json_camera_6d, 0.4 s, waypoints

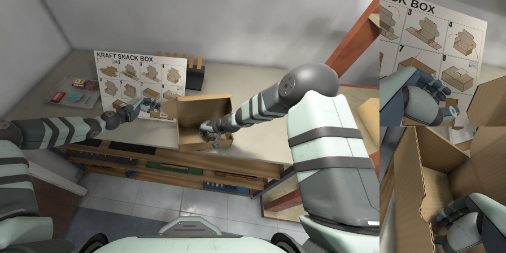R 77 49 763, 3 60 80, -73 -53 43, 22, tips 13 21 104, 17 55 105, 4 57 105, -10 58 102. L -140 -83 715, 90 14 42, 14 81 -57, 19, tips 13 -23 104, 18 -55 105, 4 -55 105, -10 -56 102. Base. Head 0 55. Camera 669, 0 -57 -82
{"right": {"position": [0.077, 0.049, 0.763], "rotation": [-0.687, 0.594, -0.418, -0.725, -0.535, 0.434], "gripper": 0.022, "thumb": [0.013, 0.021, 0.104], "index": [0.017, 0.055, 0.105], "middle": [0.004, 0.057, 0.105], "ring": [-0.010, 0.058, 0.102]}, "left": {"position": [-0.140, -0.083, 0.715], "rotation": [0.420, -0.565, -0.710, 0.137, 0.813, -0.565], "gripper": 0.019, "thumb": [0.013, -0.023, 0.104], "index": [0.018, -0.055, 0.105], "middle": [0.004, -0.055, 0.105], "ring": [-0.010, -0.056, 0.102]}, "base": [0.000, 0.000, 0.000], "head": [-0.002, 0.962]}

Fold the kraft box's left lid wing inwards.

{"right": {"position": [0.079, 0.056, 0.768], "rotation": [-0.687, 0.594, -0.419, -0.725, -0.523, 0.447], "gripper": 0.030, "thumb": [0.012, 0.021, 0.104], "index": [0.019, 0.067, 0.107], "middle": [0.003, 0.061, 0.107], "ring": [-0.010, 0.058, 0.102]}, "left": {"position": [-0.109, -0.069, 0.706], "rotation": [0.420, -0.566, -0.709, 0.139, 0.813, -0.566], "gripper": 0.020, "thumb": [0.013, -0.023, 0.104], "index": [0.018, -0.055, 0.105], "middle": [0.004, -0.055, 0.105], "ring": [-0.010, -0.056, 0.102]}, "base": [0.000, 0.000, 0.000], "head": [-0.003, 0.962]}
